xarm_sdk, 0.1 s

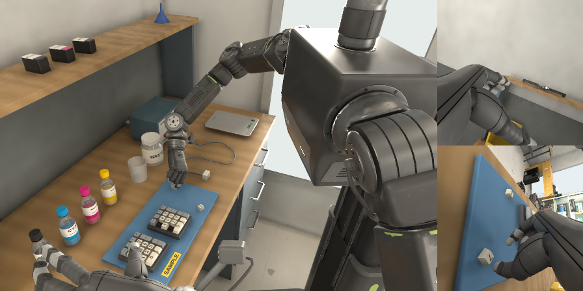R 409 -269 40, 40 21 -89, -46 89 1, 17, tips 13 18 105, 13 60 105, 6 37 62, -8 34 55, -18 33 50. L 446 282 424, 51 -82 -27, -82 -38 -42, 81, tips 13 10 103, 18 -89 104, 3 -89 105, -11 -90 102, -24 -88 86. Base. Camera 323 513 732, -7 -82 -57, -100 6 3
right.set_servo_cartesian([408.9, -268.8, 40.2, 179.6, 26.9, -152.8])
right.set_gripper_position(184)
right.move_thumb(12.9, 18.3, 104.7)
right.move_index(13.2, 59.6, 105.4)
right.move_middle(5.7, 37.0, 61.7)
right.move_ring(-7.8, 33.7, 55.0)
right.move_little(-17.6, 32.9, 49.9)
left.set_servo_cartesian([445.6, 281.9, 423.7, -122.1, -60.0, -119.4])
left.set_gripper_position(850)
left.move_thumb(12.6, 10.3, 103.3)
left.move_index(17.8, -89.0, 104.3)
left.move_middle(3.3, -89.5, 105.3)
left.move_ring(-10.6, -90.1, 102.1)
left.move_little(-23.7, -87.9, 85.8)
base.move(0.0, 0.0, 0.0)

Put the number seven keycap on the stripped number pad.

right.set_servo_cartesian([407.8, -283.7, 35.4, 180.3, 29.0, -155.4])
right.set_gripper_position(186)
right.move_thumb(13.0, 17.9, 104.7)
right.move_middle(5.7, 37.0, 61.3)
right.move_ring(-7.9, 33.8, 54.6)
right.move_little(-17.4, 32.9, 49.4)
left.set_servo_cartesian([445.8, 282.0, 423.5, -121.9, -60.0, -119.5])
base.move(0.1, -0.2, 0.0)
